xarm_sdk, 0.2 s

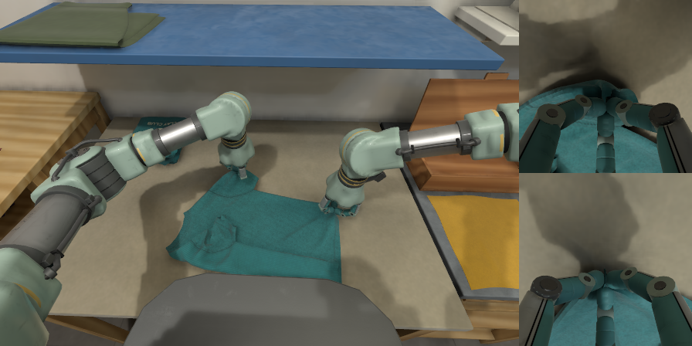R 473 -180 35, 10 0 -99, -98 14 -10, 2, tips 0 -10 144, 8 4 143, -7 4 143. L 573 85 67, 24 0 -97, 77 -61 19, 1, tips 0 9 144, 7 -4 143, -7 -4 143. Base. Head 3 49. Camera 105 3 593, 66 3 -75, 5 -100 0
right.set_servo_cartesian([472.9, -179.6, 34.8, -174.3, 0.9, -98.1])
right.set_gripper_position(13)
right.move_thumb(0.0, -9.5, 143.9)
right.move_index(8.1, 4.2, 143.0)
right.move_middle(-7.5, 4.1, 143.1)
left.set_servo_cartesian([573.1, 84.6, 67.3, 169.1, -8.2, 52.9])
left.set_gripper_position(7)
left.move_thumb(0.0, 9.3, 143.9)
left.move_index(7.1, -3.8, 143.1)
left.move_middle(-7.4, -4.0, 143.2)
base.move(0.0, 0.0, 0.0)
head.move(2.8, 48.7)

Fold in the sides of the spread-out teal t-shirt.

right.set_servo_cartesian([468.5, -179.4, 40.4, -172.3, 0.8, -98.1])
right.set_gripper_position(84)
right.move_thumb(0.0, 9.2, 132.0)
right.move_index(-14.8, -8.9, 125.0)
right.move_middle(16.5, -9.1, 124.1)
left.set_servo_cartesian([557.7, 86.4, 83.9, 167.2, -9.8, 54.2])
left.set_gripper_position(93)
left.move_thumb(0.0, -9.1, 132.0)
left.move_index(-16.9, 9.1, 124.1)
left.move_middle(16.2, 8.9, 125.0)
